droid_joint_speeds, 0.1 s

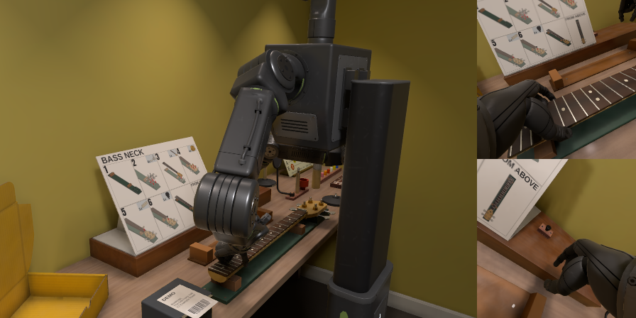R joints -8 36 -18 117 10 -67 37, 417 -246 69, -4 0 -100, 100 -7 -4, 17, tips 13 19 104, 13 60 105, 5 37 63, -8 34 56, -18 33 50. L joints -27 52 -52 121 -41 -37 108, 197 127 5, 2 -44 -90, -100 -5 1, 34, tips 12 -8 105, 13 -71 105, 5 -38 53, -8 -36 47, -18 -35 43. Torso joints 902. Base. Camera -350 892 525, 56 -79 -24, -81 -59 3

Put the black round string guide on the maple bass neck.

[0.70, -0.42, -0.19, -0.69, -0.10, -0.11, -0.07, 0.79, 0.000, 0.000, 0.000, 0.000, 0.000, 0.000, 0.000, 0.000, 0.000, 0.000, 0.000, 0.000, 0.000, 0.000, 0.000, 0.00, 0.00, 0.00, 0.00, 0.00, 0.00, 0.00, 0.77, 0.000, 0.000, 0.000, 0.000, 0.000, 0.000, 0.000, 0.000, 0.000, 0.000, 0.000, 0.000, 0.000, 0.000, 0.000, 0.000, 0.000, 0.000, 0.00]
